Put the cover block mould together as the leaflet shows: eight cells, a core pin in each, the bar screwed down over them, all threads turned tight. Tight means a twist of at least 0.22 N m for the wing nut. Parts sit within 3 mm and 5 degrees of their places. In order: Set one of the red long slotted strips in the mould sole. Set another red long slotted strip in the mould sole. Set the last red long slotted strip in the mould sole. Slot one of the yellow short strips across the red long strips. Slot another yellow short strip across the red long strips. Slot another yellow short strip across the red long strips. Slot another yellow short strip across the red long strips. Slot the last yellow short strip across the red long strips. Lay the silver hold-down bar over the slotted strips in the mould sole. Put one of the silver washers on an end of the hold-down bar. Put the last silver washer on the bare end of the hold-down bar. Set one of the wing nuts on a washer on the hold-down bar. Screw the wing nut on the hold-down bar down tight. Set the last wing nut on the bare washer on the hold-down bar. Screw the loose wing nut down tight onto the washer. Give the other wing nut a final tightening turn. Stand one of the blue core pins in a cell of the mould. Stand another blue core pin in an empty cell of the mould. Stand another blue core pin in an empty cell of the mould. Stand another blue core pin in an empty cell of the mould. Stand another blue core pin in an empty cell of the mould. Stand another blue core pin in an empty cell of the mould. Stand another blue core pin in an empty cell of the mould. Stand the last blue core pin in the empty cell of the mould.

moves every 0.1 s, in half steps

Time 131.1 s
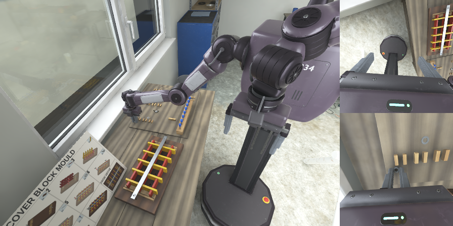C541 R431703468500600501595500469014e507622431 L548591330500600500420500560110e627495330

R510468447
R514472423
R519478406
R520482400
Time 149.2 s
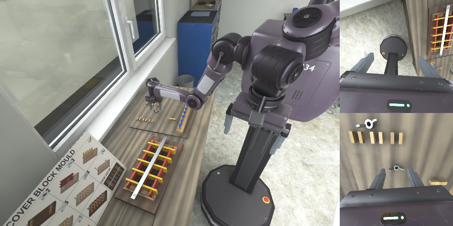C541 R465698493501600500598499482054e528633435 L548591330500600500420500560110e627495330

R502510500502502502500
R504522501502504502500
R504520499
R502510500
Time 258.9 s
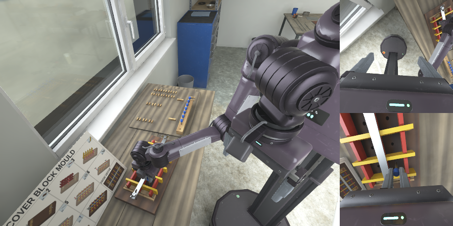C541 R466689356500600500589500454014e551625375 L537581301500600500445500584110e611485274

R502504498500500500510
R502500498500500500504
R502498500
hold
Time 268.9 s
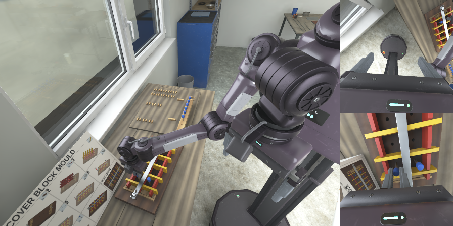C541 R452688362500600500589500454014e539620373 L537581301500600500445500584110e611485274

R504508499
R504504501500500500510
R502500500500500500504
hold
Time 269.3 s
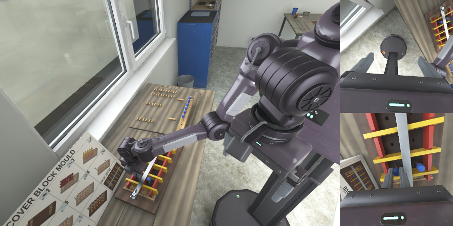C541 R452690362500600500589500454017e539619373 L537581301500600500445500584110e611485274

hold
hold
hold
R504498499500500500508
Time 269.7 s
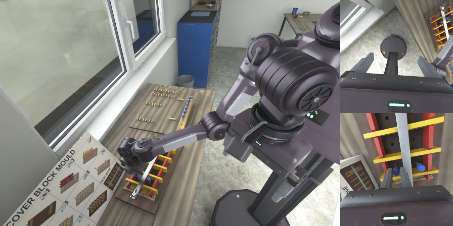C541 R452690362500600500589500454018e539619373 L537581301500600500445500584110e611485274

hold
hold
hold
hold
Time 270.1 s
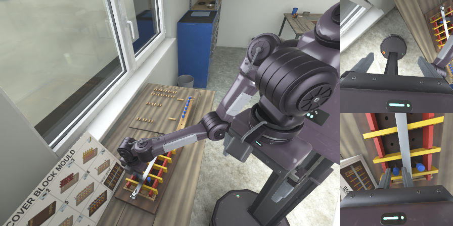C541 R452690362500600500589500454026e539619373 L537581301500600500445500584110e611485274

hold
R502496500
R502484500
R505472505
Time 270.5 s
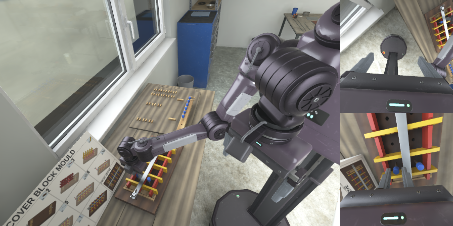C541 R452688362500600500589500454026e539619373 L537581301500600500445500584110e611485274

R517464523
R529462545
R544472568
R554486581
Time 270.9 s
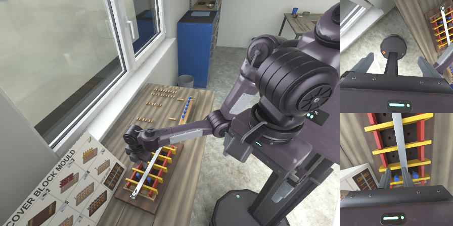C541 R459681373500600500589500454026e546623380 L537581301500600500445500584110e611485274

R557494588
R555498588
R555498588500500500500
R555498588
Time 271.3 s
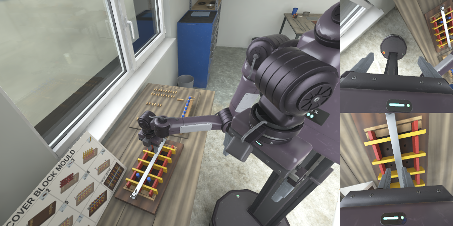C541 R471681393500600500589500454026e558627387 L537581301500600500445500584110e611485274

R557498590
R557498590
R557498590
R555498588
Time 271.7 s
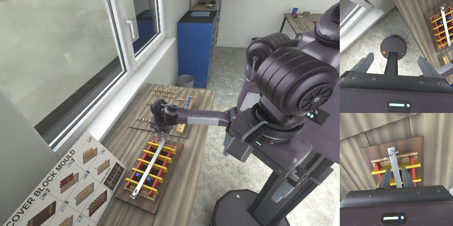C541 R483681413500600500589500454026e568629389 L537581301500600500445500584110e611485274

R555498588
R555498590
R555498588
R555496590
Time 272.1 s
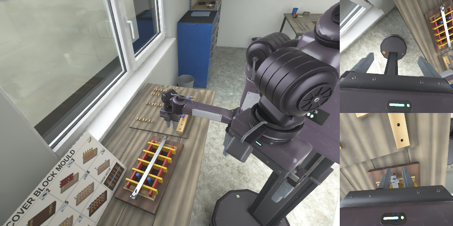C541 R495681433500600500589500454026e572629389 L537581301500600500445500584110e611485274

R557496590
R557498588
R554500583
R548502578
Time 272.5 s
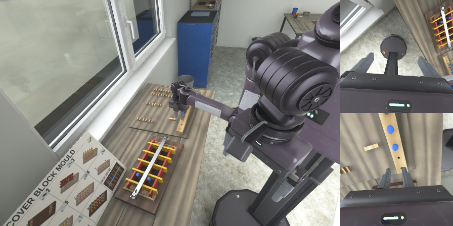C541 R506681453500600500589500454026e571629390 L537581301500600500445500584110e611485274

R539506563
R528512543
R518514525
R512510514
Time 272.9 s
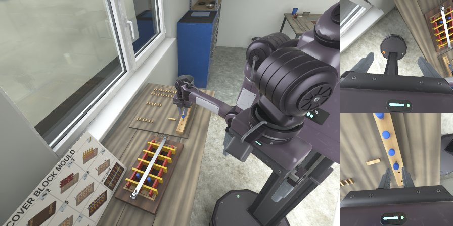C541 R511684461500600500589500454026e569628392 L537581301500600500445500584110e611485274

R507508505
R504506503
R502504500
R502502500
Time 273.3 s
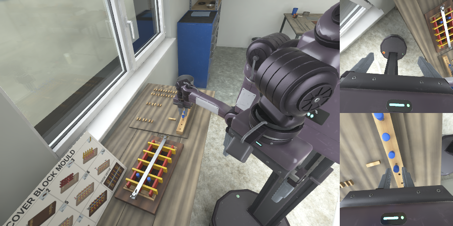C541 R512685462500600500589500454026e568628392 L537581301500600500445500584110e611485274

hold
hold
hold
R502512498
R502524498
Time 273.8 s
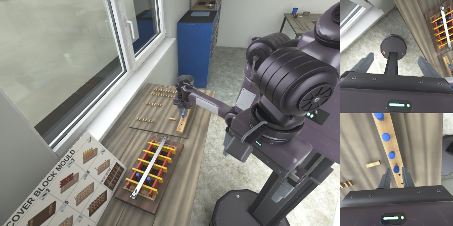C541 R512687462500600500589500454026e568628392 L537581301500600500445500584110e611485274

R502520498
R502508500
R502502500
hold
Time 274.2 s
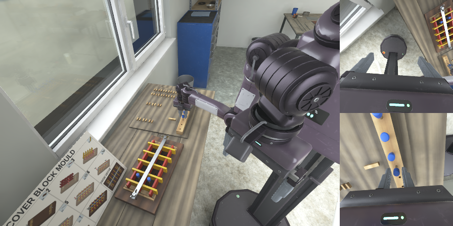C541 R511690462500600500589500454026e567628392 L537581301500600500445500584110e611485274

hold
R502498498500500500474
hold
hold
hold
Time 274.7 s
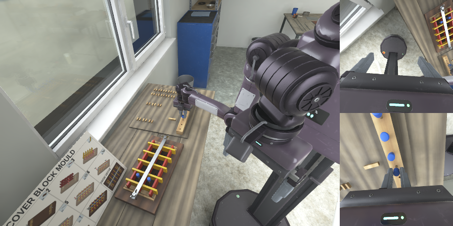C541 R511690462500600500589500454015e567628392 L537581301500600500445500584110e611485274

hold
hold
R502496498
R502488498
R504476501
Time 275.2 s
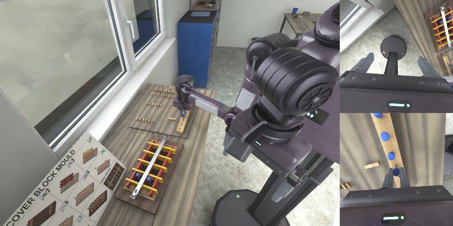C541 R511688462500600500589500454014e567628392 L537581301500600500445500584110e611485274

R504462501
R501452494
R487450466e517502493
R474458435
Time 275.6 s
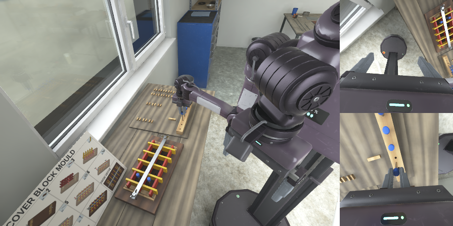C541 R509679457500600500589500454014e570629392 L537581301500600500445500584110e611485274

R465472416
R460482405
R459488400
R459490402
